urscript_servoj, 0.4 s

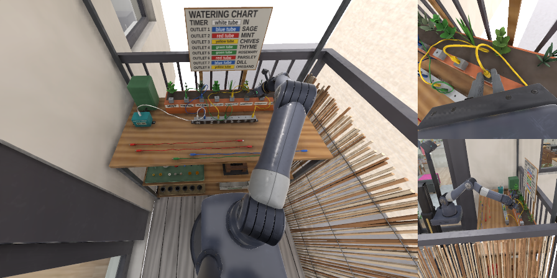R joints 23 64 43 47 59 -82, 760 -143 142, 54 45 -71, 63 -77 -1, 20. Torso joints 530. Base. Camera 14 150 697, 58 -3 -81, -4 -100 0
servoj([0.3988, 1.1122, 0.7451, 0.8204, 1.0325, -1.4300])
rq_move(210)
set_torso([0.530])
set_base([0.000, 0.000, 0.0000])

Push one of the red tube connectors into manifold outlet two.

servoj([0.4031, 1.1045, 0.7506, 0.8195, 1.0377, -1.4305])
rq_move(196)
set_base([0.000, 0.000, 0.0004])
